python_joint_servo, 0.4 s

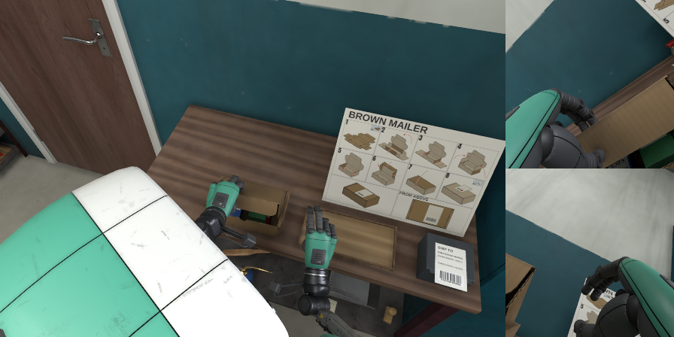R joints 22 40 -71 90 -102 -66 144, 490 -106 902, 94 26 -24, 25 -1 97, 33, tips 15 23 124, 24 71 125, 6 71 125, -10 40 66, -21 39 59. L joints 12 34 -47 118 -34 -62 71, 485 107 904, 55 4 -84, -83 -5 -55, 29, tips 15 -25 124, 24 -69 126, 6 -69 126, -9 -40 65, -21 -39 60. Torso joints 324. Base. Camera -12 -122 1737, 57 21 -79, 33 -94 -1
right.servo_j([0.384, 0.698, -1.239, 1.567, -1.783, -1.143, 2.515])
right.gripper.move(0.033)
right.move_thumb(0.015, 0.023, 0.124)
right.move_index(0.024, 0.071, 0.125)
right.move_middle(0.006, 0.071, 0.125)
right.move_ring(-0.010, 0.040, 0.066)
right.move_little(-0.021, 0.039, 0.059)
left.servo_j([0.202, 0.586, -0.822, 2.051, -0.600, -1.083, 1.231])
left.gripper.move(0.029)
left.move_thumb(0.015, -0.025, 0.124)
left.move_index(0.024, -0.069, 0.126)
left.move_middle(0.006, -0.069, 0.126)
left.move_ring(-0.009, -0.040, 0.065)
left.move_little(-0.021, -0.039, 0.060)
torso.move(0.324)
base.move(0.000, 0.000, 0.000)

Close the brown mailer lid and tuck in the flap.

right.servo_j([0.238, 0.909, -1.181, 1.716, -1.703, -1.250, 2.416])
right.gripper.move(0.034)
right.move_little(-0.022, 0.039, 0.059)
left.servo_j([0.107, 0.582, -0.867, 1.961, -0.969, -0.986, 1.489])
left.gripper.move(0.015)
left.move_thumb(0.014, -0.028, 0.124)
left.move_index(0.024, -0.068, 0.126)
left.move_middle(0.006, -0.068, 0.125)
left.move_ring(-0.010, -0.040, 0.066)
